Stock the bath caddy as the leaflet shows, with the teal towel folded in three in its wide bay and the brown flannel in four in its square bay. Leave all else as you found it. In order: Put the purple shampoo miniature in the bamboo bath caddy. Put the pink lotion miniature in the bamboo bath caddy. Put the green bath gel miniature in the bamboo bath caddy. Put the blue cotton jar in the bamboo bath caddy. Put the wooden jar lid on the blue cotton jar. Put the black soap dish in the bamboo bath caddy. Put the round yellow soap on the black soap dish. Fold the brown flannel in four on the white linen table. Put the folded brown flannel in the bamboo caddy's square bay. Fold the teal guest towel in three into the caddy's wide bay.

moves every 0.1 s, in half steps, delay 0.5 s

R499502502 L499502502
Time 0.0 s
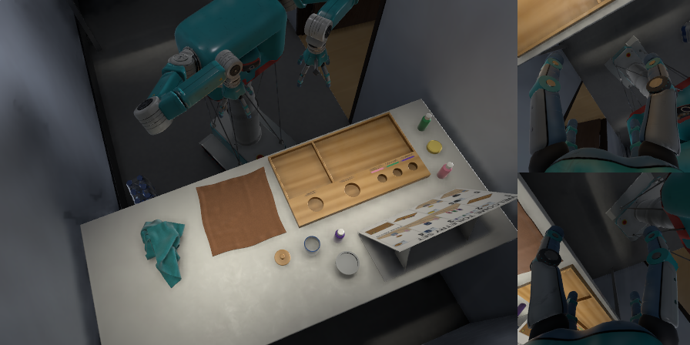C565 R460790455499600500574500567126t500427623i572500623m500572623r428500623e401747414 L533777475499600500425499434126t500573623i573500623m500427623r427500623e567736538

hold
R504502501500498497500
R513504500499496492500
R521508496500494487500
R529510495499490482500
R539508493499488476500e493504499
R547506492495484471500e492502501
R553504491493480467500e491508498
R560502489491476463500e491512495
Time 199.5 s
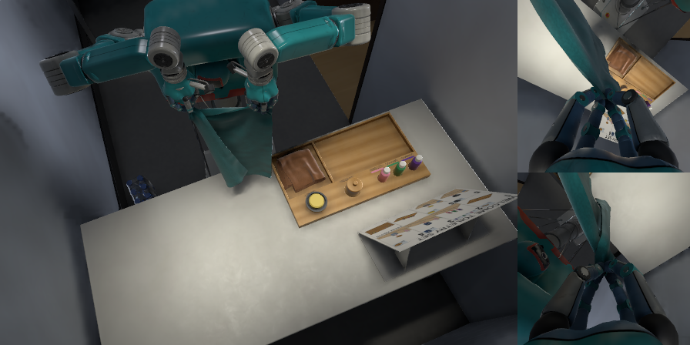C565 R439711396500600500409500459003t500495624i508500623m500511625r491500624e369679401 L489711391499600500483500599000t500509624i507500624m500496627r493500624e546679431

R498502503500582500500
R499500504500596500500
R500500503501598498500
R499500502501598498500e496472525
R499500502500598500500
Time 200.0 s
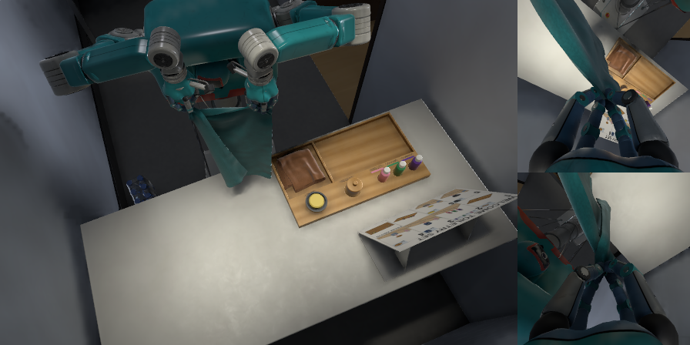C565 R439711396500600500407500463003t500495624i508500623m500511625r491500624e369679401 L489711391499600500483500599000t500509624i507500624m500496627r493500624e546679431

R500500503500598500500
R500502503501598498500
R499502502501598498500
R499500502501600498500e503472528
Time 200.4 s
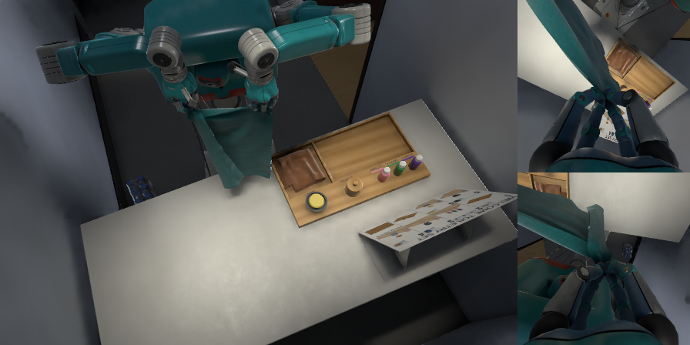C565 R438711396500600500406500534003t500495624i507500623m500511625r491500624e368674404 L490711391499600500483500599000t500509624i507500624m500496627r493500624e546679431

R499500502502600501500
R500500503500598500500
R500502503501598498500
R499502502501592498500i478500484
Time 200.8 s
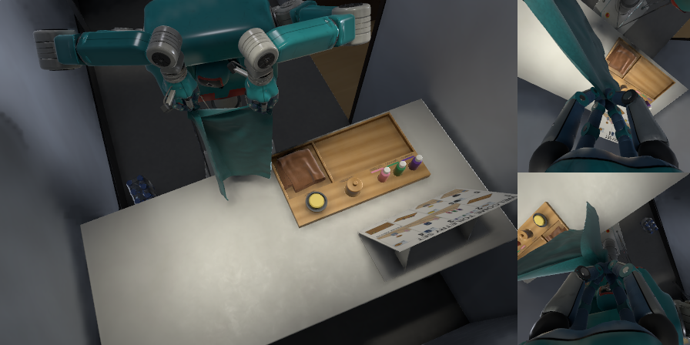C565 R438711396500600500454500589002t500496624i506500622m500511625r491500624e367669410 L490711391499600500483500599000t500509624i507500624m500496627r493500624e546679431

R499502502500556500500
R500500503500520500500
hold
hold
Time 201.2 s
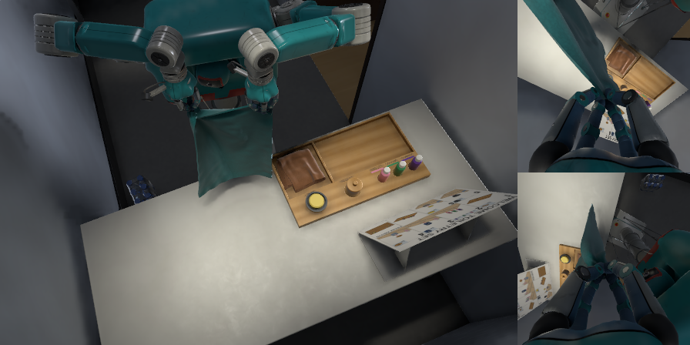C565 R438711396500600500536500593002t500496624i506500622m500511625r491500624e368662416 L490711391499600500483500599000t500509624i507500624m500496627r493500624e546679431

hold
hold
hold
hold
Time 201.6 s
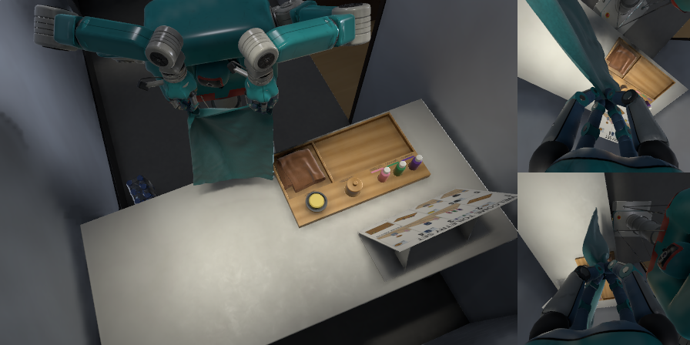C565 R438711396500600500559500581002t500496624i506500622m500511625r491500624e369661418 L490711391499600500483500599000t500509624i507500624m500496627r493500624e546679431

hold
hold
hold
hold
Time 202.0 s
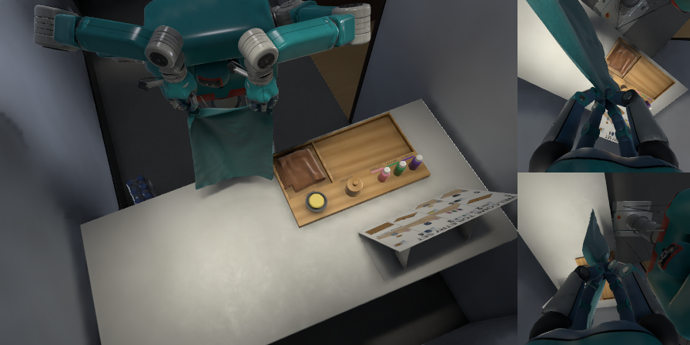C565 R438711396500600500559500581002t500496624i506500622m500511625r491500624e369661418 L490711391499600500483500599000t500509624i507500624m500496627r493500624e546679431

hold
hold
hold
hold
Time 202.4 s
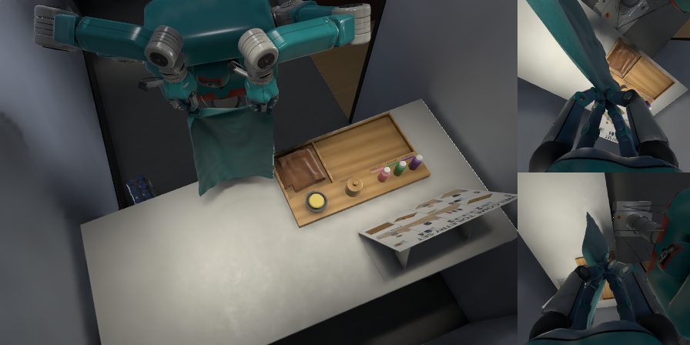C565 R438711396500600500559500581002t500496624i506500622m500511625r491500624e369661418 L490711391499600500483500599000t500509624i507500624m500496627r493500624e546679431

hold
hold
hold
hold
